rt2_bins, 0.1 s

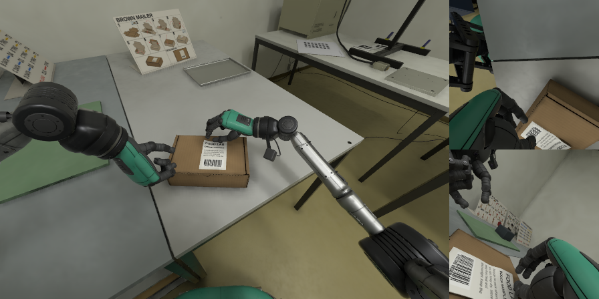R 580 11 815, 22 64 -74, 25 70 67, 10, tips 16 35 124, 23 59 126, 6 60 126, -10 40 66, -21 39 59. L 450 109 871, 66 -54 -52, 62 0 79, 11, tips 15 -28 124, 15 -66 126, 6 -43 74, -10 -40 66, -21 -39 60. Base. Head -3 34. Camera 196 -4 1183, 67 -4 -75, -5 -100 1

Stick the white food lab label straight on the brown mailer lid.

0 128 128 128 128 128 128 185 128 128 128 128 128 128 128 128 128 128 128 128 128 128 128 130 141 133 128 128 142 225 128 128 128 128 128 128 128 128 128 128 128 128 128 128 128 128 128 128 128 128
